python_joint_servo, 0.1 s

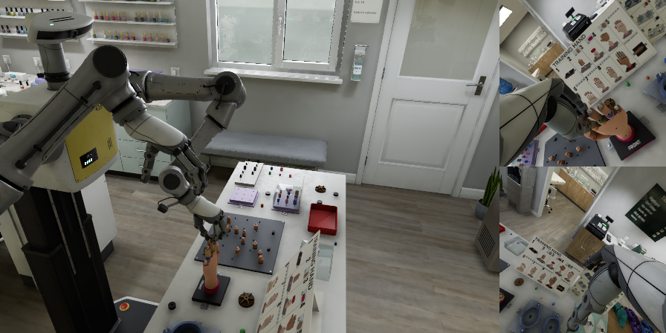R joints 69 75 -25 117 -100 102 -127, 515 -256 573, 0 0 -100, 100 0 0, 104, tips 9 -10 133, 25 112 135, 7 113 135, -11 113 131. L joints 95 24 -124 129 31 -81 141, 493 -3 200, 7 7 -100, -100 5 -6, 9, tips 16 -37 134, 25 -60 136, 6 -65 135, -11 -46 62. Torso joints 886. Base. Camera 811 -813 951, -20 85 -49, 97 24 1
right.servo_j([1.210, 1.310, -0.430, 2.049, -1.743, 1.779, -2.225])
right.gripper.move(0.104)
right.move_thumb(0.009, -0.010, 0.133)
right.move_index(0.025, 0.112, 0.135)
right.move_middle(0.007, 0.113, 0.135)
right.move_ring(-0.011, 0.113, 0.131)
left.servo_j([1.661, 0.417, -2.160, 2.244, 0.540, -1.412, 2.470])
left.gripper.move(0.009)
left.move_thumb(0.016, -0.037, 0.134)
left.move_index(0.025, -0.060, 0.136)
left.move_middle(0.006, -0.065, 0.135)
left.move_ring(-0.011, -0.046, 0.062)
torso.move(0.886)
base.move(0.000, 0.000, 0.000)

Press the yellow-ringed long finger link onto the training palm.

right.servo_j([1.201, 1.317, -0.425, 2.051, -1.740, 1.773, -2.228])
left.servo_j([1.663, 0.399, -2.150, 2.239, 0.535, -1.406, 2.463])
left.gripper.move(0.000)
left.move_thumb(0.017, -0.043, 0.132)
left.move_index(0.025, -0.054, 0.134)
left.move_middle(0.006, -0.060, 0.133)
left.move_ring(-0.011, -0.046, 0.061)
